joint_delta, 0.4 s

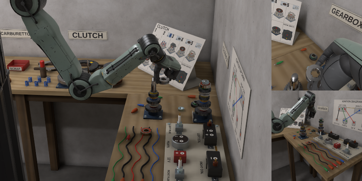R joints 11 22 108 33 -100 -8, 630 40 1083, -10 32 -94, 95 31 0, 26, tips 19 25 149, 20 87 149, 8 54 76, -14 51 68. Torso joints 752. Base. Camera 312 -1552 1786, 11 90 -42, 99 -12 -1

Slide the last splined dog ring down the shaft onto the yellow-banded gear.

R475493563527433511485t503528493i504474493m500499501r500500500 B500500500
